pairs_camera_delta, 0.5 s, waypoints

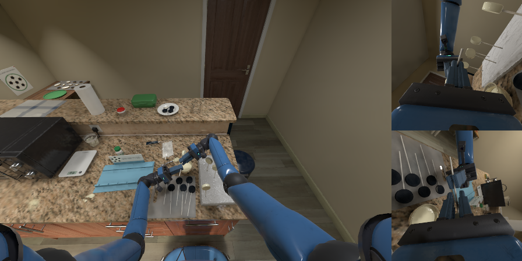R -81 187 791, -80 60 0, -50 -66 -56, 15. L -88 216 762, 92 -38 6, 26 72 65, 3. Base. Camera 1775, 0 -72 -69

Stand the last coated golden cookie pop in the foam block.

R: position x=+0 y=+0 z=+0 grip=-9 | L: position x=+0 y=+0 z=+0 rotation rx=+0.0 ry=+0.0 rz=+0.0 grip=+3 | base forward=+0 left=+0 turn_left=+0.0
